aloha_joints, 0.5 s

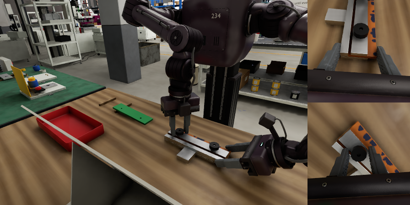R joints 102 -7 -111 75 -71 17 118, 469 88 891, 0 0 -100, -81 59 0, 35. L joints 47 65 -60 83 -65 42 -166, 470 244 869, 0 -85 -52, -100 0 0, 63. Torso joints 702. Base. Camera 894 366 1240, -67 -60 -43, -65 76 -5
[0.826, 1.143, -1.046, 1.445, -1.141, 0.734, -2.892, 0.58, 1.775, -0.113, -1.935, 1.312, -1.245, 0.291, 2.065, 0.32, 0.702, 0.000, 0.000, 0.000]

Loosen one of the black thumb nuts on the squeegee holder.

[0.824, 1.143, -1.046, 1.445, -1.138, 0.733, -2.891, 0.44, 1.729, -0.101, -1.875, 1.295, -1.300, 0.232, 2.803, 0.09, 0.702, 0.000, 0.000, 0.000]
